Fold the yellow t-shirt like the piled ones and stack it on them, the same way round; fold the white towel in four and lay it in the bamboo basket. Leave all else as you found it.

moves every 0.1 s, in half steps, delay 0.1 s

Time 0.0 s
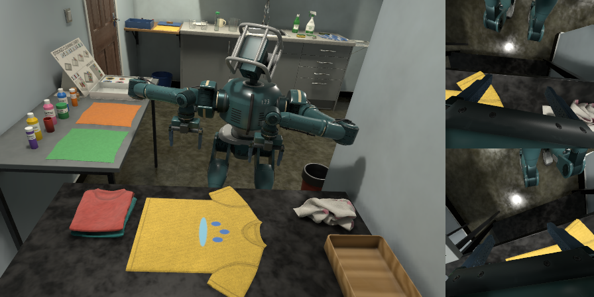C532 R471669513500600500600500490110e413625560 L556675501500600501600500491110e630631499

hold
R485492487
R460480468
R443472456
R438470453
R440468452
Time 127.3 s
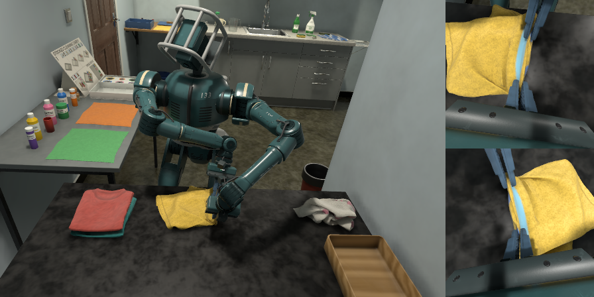C532 R507697467485588454402482498005e445625480 L508698441483587545598518503006e566619465

hold
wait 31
R500500502500496500500 L504500499498496498500
R502502502500490500500 L510502500498492498500
R502502502500488500500 L512502499500490500500
R502502500502488500500 L512500499500488500500
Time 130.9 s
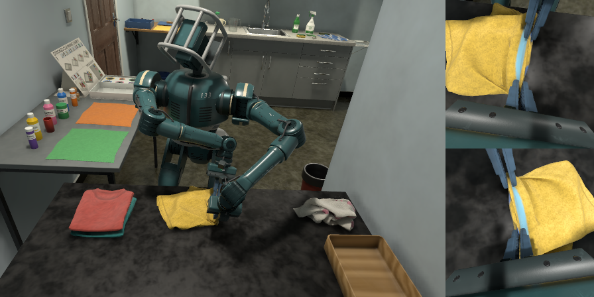C532 R508697467488588453402482492005e445624480 L510698441481588544598517507007e569619466

R502500500502490498500 L512500499500488500500
R502500502500490498519 L512500499500490500517
R502502502 L508502498500494500500
hold
R500500498 L500500500500498500500
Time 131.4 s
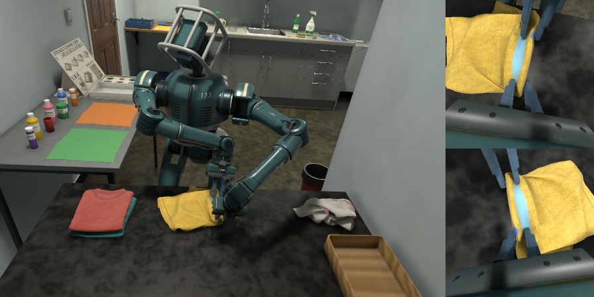C532 R508698467491588453402483486024e443624480 L512698441478588543598517514023e572619468

R502498500 L500498500
R506490499 L506492501
R510484500 L511484502
R513480501 L513480501
R513480501500498500503 L513480501500500500503
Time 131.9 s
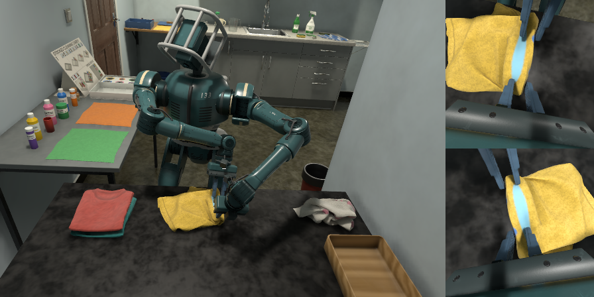C532 R510695467491588453402483486024e444623480 L514696441478588542597517515024e574618469

R514480499 L515480501
R512480499500500500503 L512478499502500500504
R502472500502500498500 L500472500501500496500
R490464500503500493503 L488466501500500492503
R482462500502500491500 L482460500502502489500
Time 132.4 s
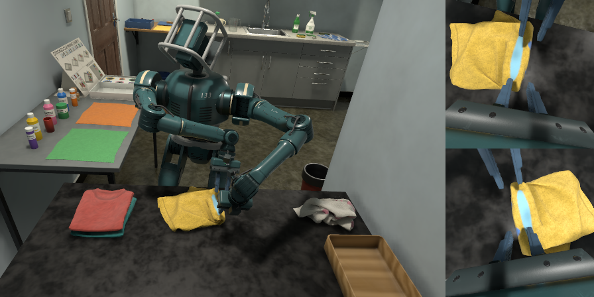C532 R511688467494588454402485485033e443620480 L515689441480588543598515515033e575615470

R482462500500500490503 L482460500502502491503e475470491
R482462500502500489500 L484460500502500491500e478472493
R477462499502500491500e457490493 L480464501502498491500e475476491
R457472500503498493500 L459474499503496493500
R434486501501496496500 L438484498501496494500
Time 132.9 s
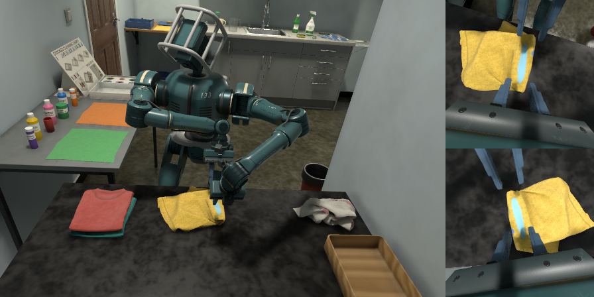C532 R506679467501589454401493485036e434616478 L510680441487589544599507515036e570609468

R420492502501494496500 L426490498501496494500
R418492502501494496500 L426492498501494496500
R420492502501494496500 L426492498501494496500
R422492501501494496500 L425492497501494496500
R420492500501496496500 L425492497501494496500e436494488
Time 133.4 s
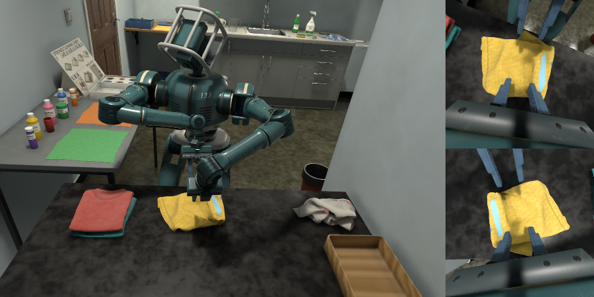C532 R484676467508589455402498479036e406615479 L489677441490589544598501520036e552608462

R426492500501496496500 L432492497500494498500
R453494500502496498500 L457494500500496498500
R484498502
R500500500
hold
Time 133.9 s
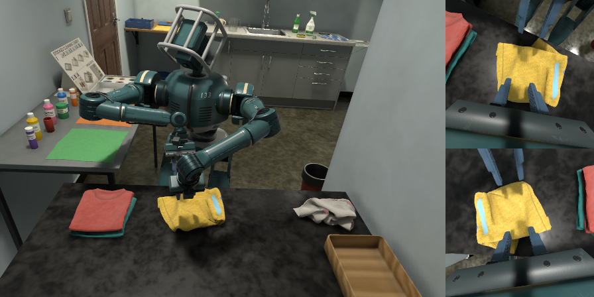C532 R473675467511589456403501476036e393615483 L480676440490589544597500523036e543608461

hold
hold
R487516495498496500500 L488516501502496502500
R473532490496490499500 L476532503502490502497
R466540487495488497500 L470540505504488501500
R468538487495488497497 L473538506504488501500
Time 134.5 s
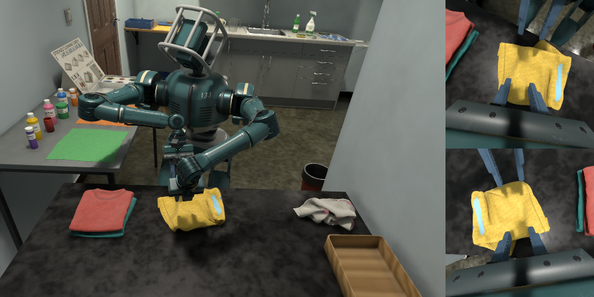C532 R471678466512588455404500473036e390617484 L477679441488588545596500526033e542610460

R468538487496488499500e460518521 L472538504504488501500
R468538487496488499500e460514523 L470538505504488501500e483526496
R468536487496488499500 L470538505505488503500e481520496
R471536488495490497500 L472538504503488503500e483520496
R479538490498492498500 L481538504502492502500
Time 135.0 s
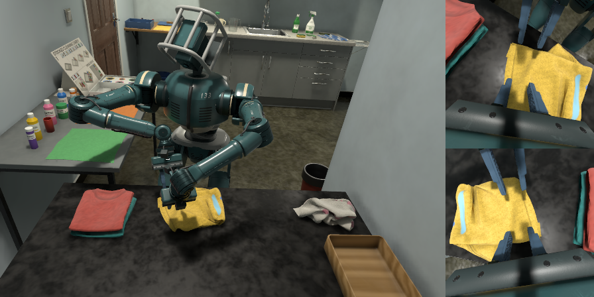C532 R462688463519586453407500463033e379622490 L470689442481586547593500537033e537617459

R490534492498496498500 L490534502502496502500
R497530495498498498500 L496532501502498502500
R497528495498498498500 L497530503502498502500
R497518497 L498518500
L500506500
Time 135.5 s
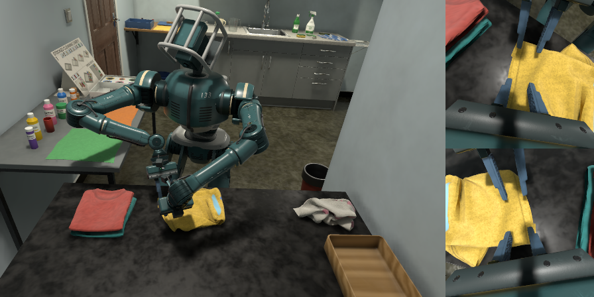C532 R459698461522585452409500459033e375628493 L467699443478585549591500541033e535624458

hold
hold
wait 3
R502498500
hold
hold
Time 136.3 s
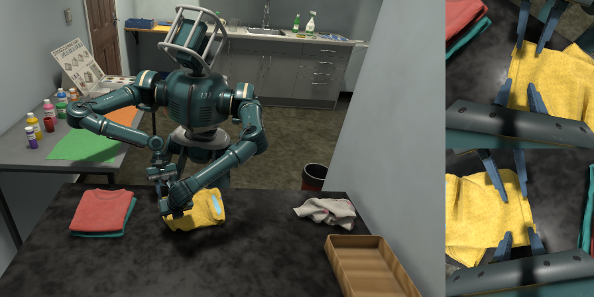C532 R459698461522585452409500459033e375628493 L467699443478585548591500541033e535623458

hold
R500506500 L500506500
R500512500 L500510500
R500514500 L500514500
R500514500 L500514500
R500514500 L500514500
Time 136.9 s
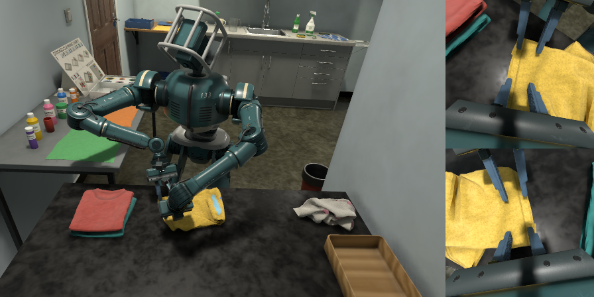C532 R459700461522585452409500459033e375630493 L467701443478585549591500541033e534625458

R500512500500500500497 L500512498
R500508500500500500509 L500508498500500500497
L500506500
hold
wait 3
L500506500500500500503
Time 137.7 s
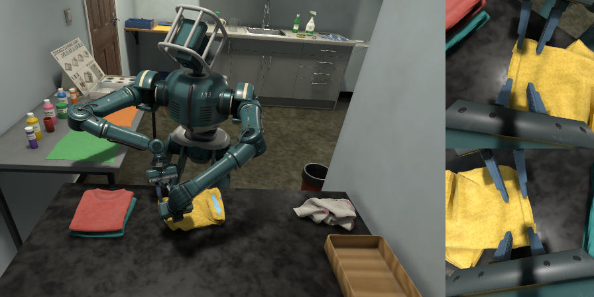C532 R459701461522584451409500459032e375631493 L467702443478585549591500541030e534626458

hold
hold
L500506500500500500497
R498508500502500500490 L500506500500500500490
R498508500502500500490
hold
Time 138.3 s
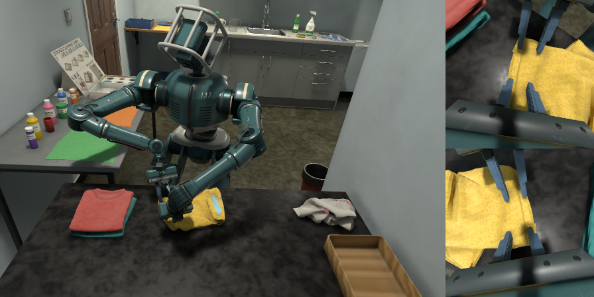C532 R459701460522584451409500459025e375631493 L467702443478585549591500541023e534626458

hold
R500508502502500502492 L500506500498500500490
L500506500498500500490
hold
hold
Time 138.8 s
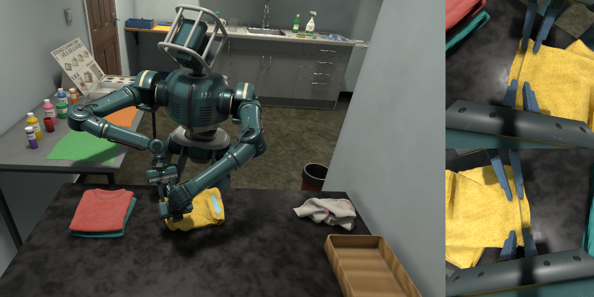C532 R459701461522584451409499458015e376631492 L467702443478585548591500541014e534626458

R500508500502500500492 L500506500500498500493
R500508500502500500492 L500506500500498500493
hold
L502506500500500500495
hold
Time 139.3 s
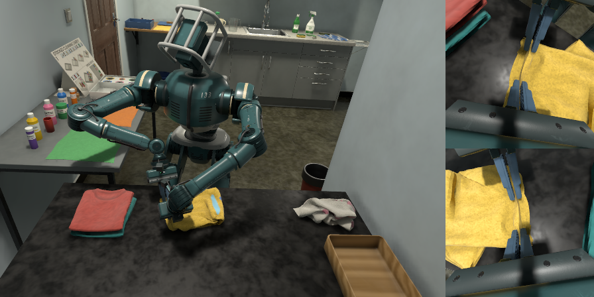C532 R459701461522584451409500458005e375631493 L466702443478585548591500542004e534626458

hold
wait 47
R498502502502502500500 L500500500500502498500
R498496502502504500500 L498494500500504498500
R498492502502506500495 L497490503500506500500
R499490504500506500500e505492497 L495488503500506500500
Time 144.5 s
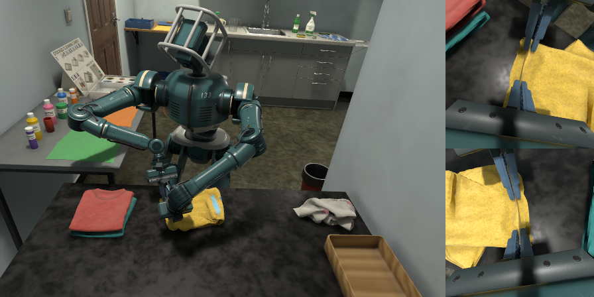C532 R459701461522585451409500460004e375631493 L466702443479585548592500540002e534626458

R498492509500510500500e507492494 L491492506500510500500
R496496511500512500500e507504496 L488496509500514500500
R497500513500514500500e507512496 L486500511500516500500
R495500513500516500500e509506494 L486498511500516500500
R495500515500516500500e509506494 L485502514500516500500
